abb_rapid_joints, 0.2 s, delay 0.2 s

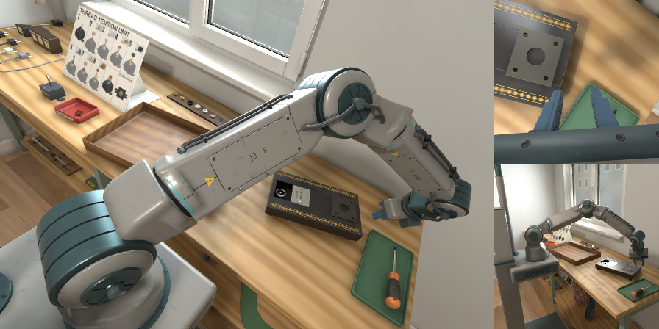R joints 20 62 -38 71 68 61 61, 630 -377 127, 39 17 -91, 64 -76 13, 35. Torso joints 532. Base. Camera 3 -196 662, 66 29 -69, 55 -81 18
MoveAbsJ [20.3,62.2,-38.2,71.4,68.2,61.3,60.6], vmax, fine, tool0;
g_MoveTo 35.2;
Set_torso [532.2];
Set_base [0.0,0.0,0.0];

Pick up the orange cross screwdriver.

MoveAbsJ [29.7,62.0,-35.5,73.6,78.2,61.2,60.7], vmax, fine, tool0;
Set_base [-0.1,0.0,0.0];
